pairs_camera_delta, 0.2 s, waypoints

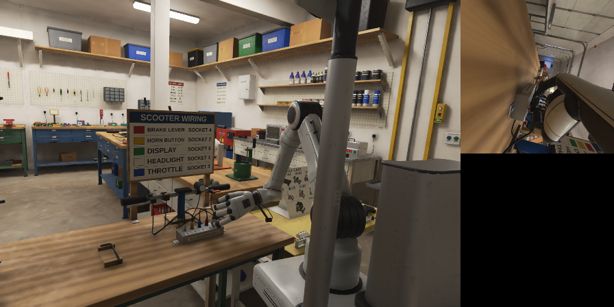R -78 278 1160, -89 33 32, -34 2 -94, 0, tips 24 53 155, 35 79 157, 9 64 90, -14 61 80, -32 60 73. Camera 522, 5 -99 -16

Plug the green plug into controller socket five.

position x=+0 y=+4 z=+2 rotation rx=+0.0 ry=+0.2 rz=+0.0 thumb thumb_x=+4 thumb_y=+19 thumb_z=-11 index index_x=-5 index_y=-20 index_z=-13 middle middle_x=+0 middle_y=+0 middle_z=+0 ring ring_x=+0 ring_y=+0 ring_z=+0 little little_x=+0 little_y=+0 little_z=+0
